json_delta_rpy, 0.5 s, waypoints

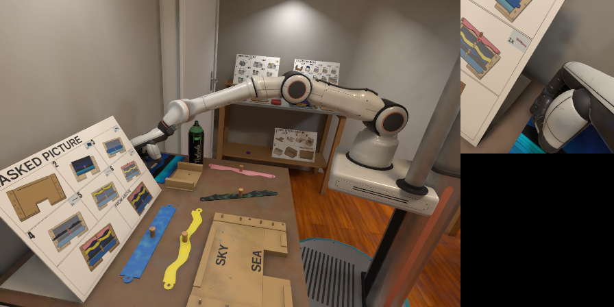R 838 433 19, -4 21 -98, 89 46 6, 0, tips 30 63 114, 24 72 178, 9 62 106, -14 57 94, -32 55 85. Base. Camera 220 1039 519, 35 -83 -43, -90 -42 7

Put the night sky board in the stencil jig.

{"arm": {"position": {"x": 10.2, "y": -39.3, "z": -1.8}, "rotation": {"roll": -7.2, "pitch": -1.7, "yaw": -4.1}, "thumb": {"thumb_x": 0.0, "thumb_y": 0.1, "thumb_z": -0.1}, "index": {"index_x": 0.3, "index_y": -2.4, "index_z": -1.2}, "middle": {"middle_x": 0.0, "middle_y": 0.0, "middle_z": -0.1}, "ring": {"ring_x": 0.0, "ring_y": 0.0, "ring_z": -0.1}, "little": {"little_x": 0.4, "little_y": 0.1, "little_z": -0.2}}, "base": {"forward": 0.1, "left": 0.0, "turn_left": 0.0}}
